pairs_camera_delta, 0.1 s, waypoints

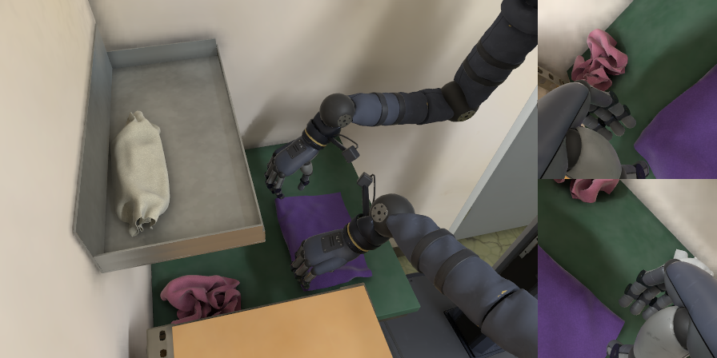R 52 25 959, 1 65 76, -93 28 -23, 37, tips 14 21 124, 21 73 125, 4 73 125, -13 74 122, -28 76 109. L 100 181 827, 1 65 76, 100 -5 3, 37, tips 15 -21 124, 21 -73 125, 4 -73 125, -13 -74 122, -28 -76 109. Camera 818, -1 -64 -76

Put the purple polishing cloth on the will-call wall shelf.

R: position x=-17 y=+13 z=+8 rotation rx=-0.1 ry=-0.1 rz=+0.1 grip=+1 thumb thumb_x=+0 thumb_y=+0 thumb_z=+0 index index_x=+0 index_y=+0 index_z=+0 middle middle_x=+0 middle_y=+0 middle_z=+0 ring ring_x=+0 ring_y=+0 ring_z=+0 little little_x=+1 little_y=+0 little_z=+0 | L: position x=-16 y=+12 z=+9 rotation rx=+0.0 ry=-0.2 rz=+0.1 thumb thumb_x=+0 thumb_y=+0 thumb_z=+0 index index_x=+0 index_y=+1 index_z=+0 middle middle_x=+0 middle_y=+0 middle_z=+0 ring ring_x=+0 ring_y=+0 ring_z=+0 little little_x=+0 little_y=+0 little_z=+0
